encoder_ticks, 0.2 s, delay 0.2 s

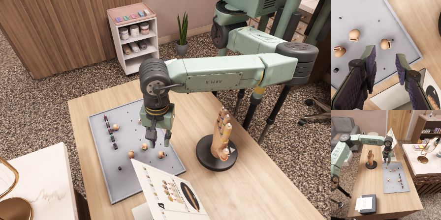R joints -80 104 84 99 75 93 -70, 668 246 106, 0 0 -100, -77 64 0, 29. Torso joints 610. Base. Camera 815 594 658, -30 -61 -74, -88 47 -3
1134,3237,3004,3178,2901,3110,1250,29,610,0,0,2048

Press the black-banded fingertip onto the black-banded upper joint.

1134,3222,3022,3189,2918,3092,1249,29,610,0,0,2048
